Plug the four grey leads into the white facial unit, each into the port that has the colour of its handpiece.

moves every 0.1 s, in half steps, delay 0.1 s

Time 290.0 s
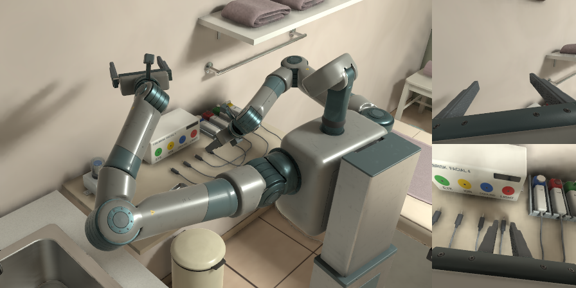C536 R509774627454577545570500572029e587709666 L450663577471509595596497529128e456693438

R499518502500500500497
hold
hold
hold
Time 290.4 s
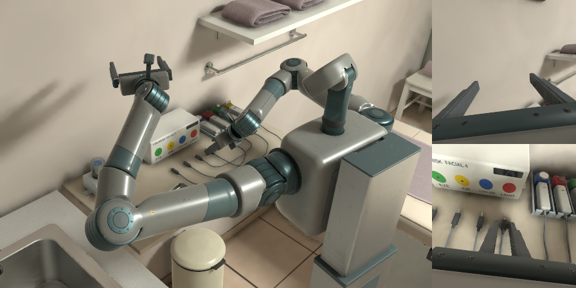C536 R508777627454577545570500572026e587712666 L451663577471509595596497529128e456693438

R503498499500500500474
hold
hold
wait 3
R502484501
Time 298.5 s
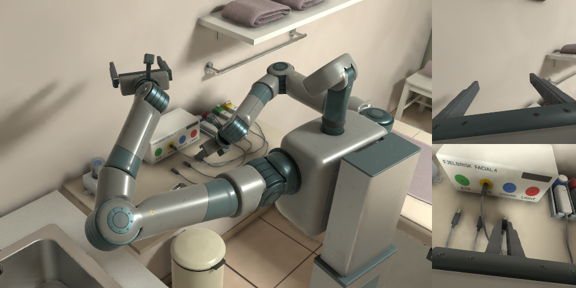C536 R498777616454577545569500572012e573712657 L450663577471509595596497529128e457693438

R517478551
R517468558
R518460561499498502500
R516458556
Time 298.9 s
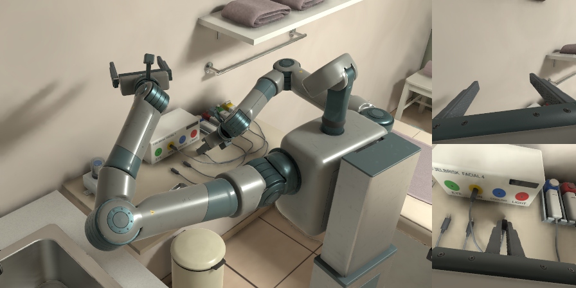C536 R499775623454577544569500572012e580710662 L451663577471509595596497529128e456693438

R515462546
R510474528e527478514
hold
hold
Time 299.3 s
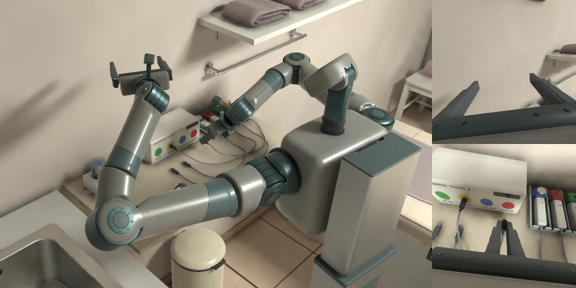C536 R502769632453577543569501573012e588706667 L451663577471509595596497529128e456693438

hold
hold
hold
R491498513
R479498523
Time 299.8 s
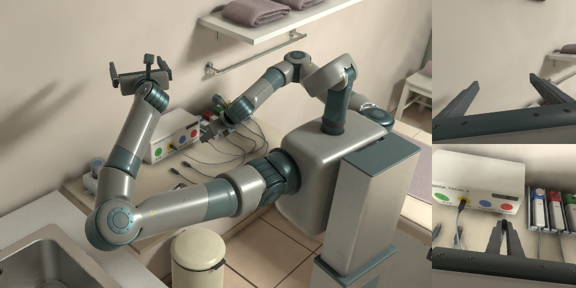C536 R502768633453577544569501573012e589705667 L450663577471509595596497529128e456693438

R474498529
R475498527
R476498526
R477498524
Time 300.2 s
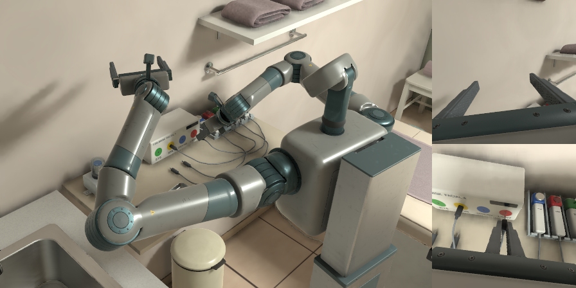C536 R498768637454577544569500572012e589705667 L450663577471509595596497529128e456693438

R477498524
R477496524
R480496521
hold
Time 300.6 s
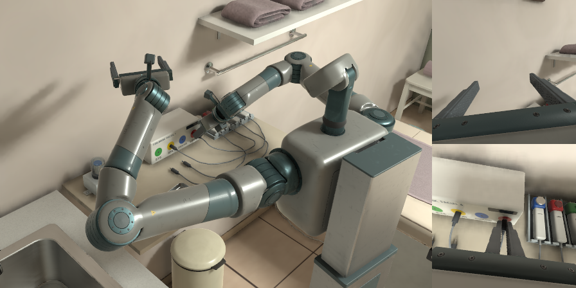C536 R495768640454578543569500573012e589706667 L451663577471509595596497529128e456693438

R486498515504500505500
hold
hold
R496498507e502498501
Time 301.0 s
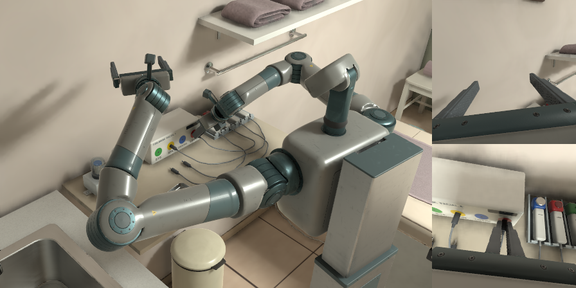C536 R494768640455579543569500572012e588706666 L451663577471509595596497529128e457693438

R502496501e504496502
R504496500
R503496499
R503496499
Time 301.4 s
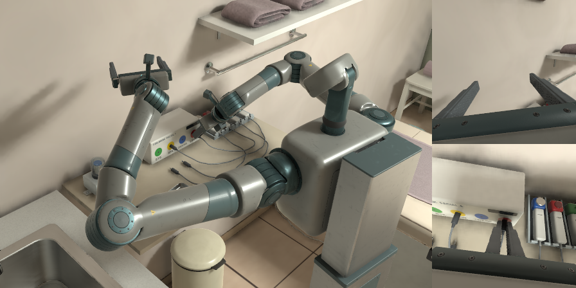C536 R494768640455578543569500572012e588705667 L450663577471509595596497529128e456693438

hold
hold
hold
R503496499502498501516
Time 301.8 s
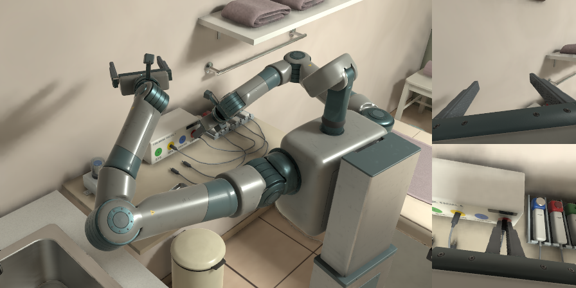C536 R494768640454577544569500572012e589705667 L450663577471509595596497529128e456693438

hold
hold
hold
R506492496
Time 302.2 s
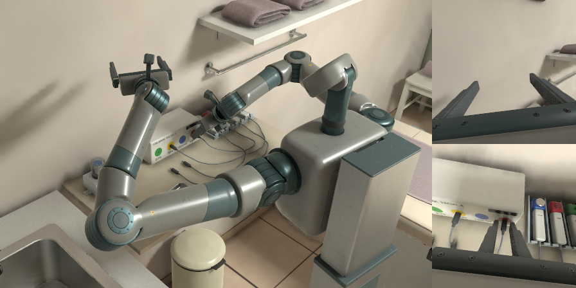C536 R494768640454577544568500573028e589705667 L451663577471509595596497529128e456693438

R512478490
R517462471
R520450443
R513458412499502502497e448472466
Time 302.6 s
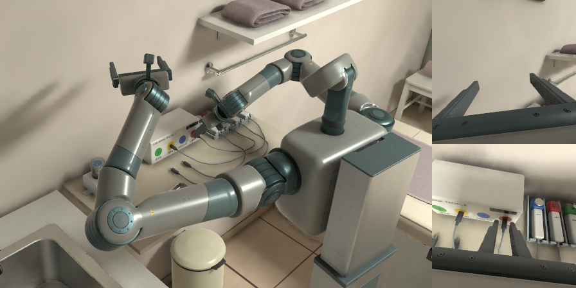C536 R496764637453577544568500573028e589703667 L451663577471509595596497529128e457693438

R502480386e422486451
R490502369502502501500e400498436
R483512361e388510420
R483516359502500501496e388514411
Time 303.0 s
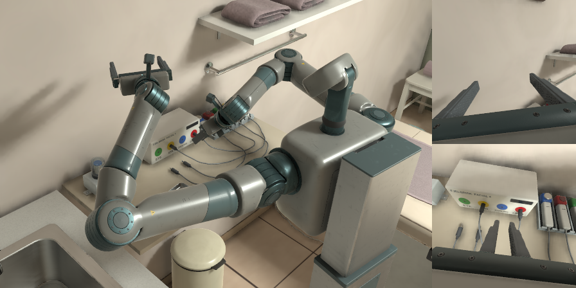C536 R496761619453576544569500572025e578700660 L450663577471509595596497529128e456693438

R483516361e395506406
R489516377e409496406
R492510406502500501500e431496424
R495506439e458496451
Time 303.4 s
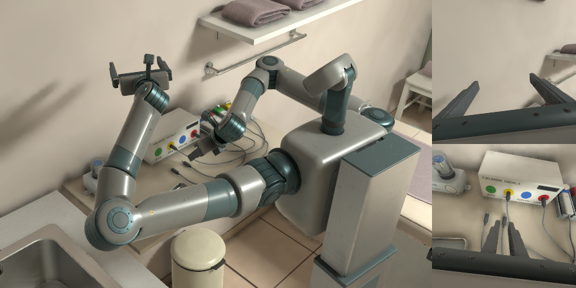C536 R493764597453576545569500572021e560701645 L450663577471509595596497529128e457693438

hold
R501500489
hold
hold
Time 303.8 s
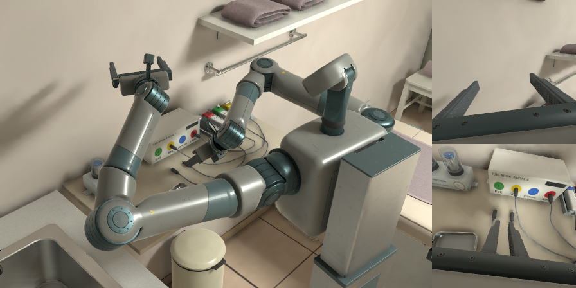C536 R492765591453576546569499572021e555700639 L451663577471509595596497529128e457693438

hold
R493502510
R480508521
R465520538499502502500
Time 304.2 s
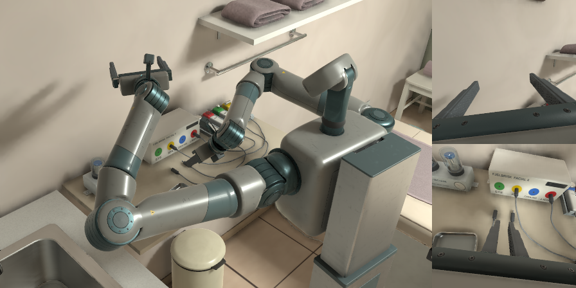C536 R491765592453576546569499572021e555700639 L450663577471509595596497529128e457693438

R455530549
R466536552
R488538550
R509532543
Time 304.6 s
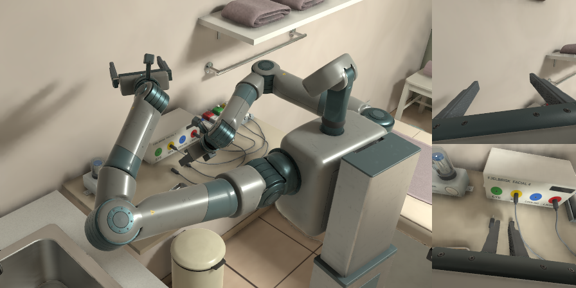C536 R485770600453576546570500572021e557704641 L450663577471509595596497529128e457693438

R520526535
R518524523
R512526511
R505518503
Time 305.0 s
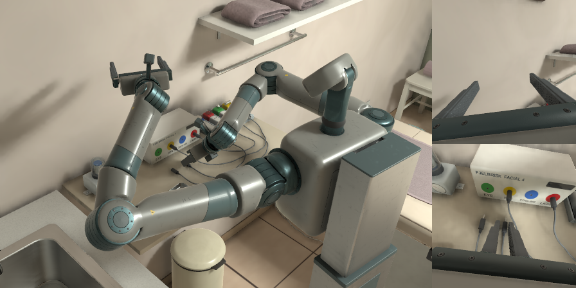C536 R487775605453575545569500572021e561707646 L451663577471509595596497529128e457693438

R504510500
hold
hold
hold
R503498499500500500479
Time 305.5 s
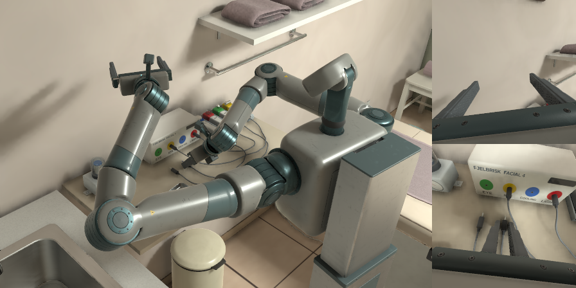C536 R487777605453575546569500572021e561709646 L450663577471509595596497529128e457693438

hold
hold
hold
hold
hold
